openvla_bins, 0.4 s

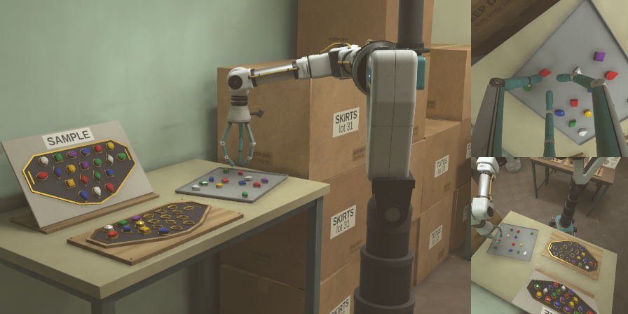R 11 20 2141, -1 97 22, -15 22 -96, 33, tips 0 -23 199, 20 11 199, -20 11 200. Base. Camera 569, 0 -97 -23

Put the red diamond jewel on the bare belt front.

130 133 134 128 126 127 48 128 128 128 128 128 128 128 128 128 128 128 128
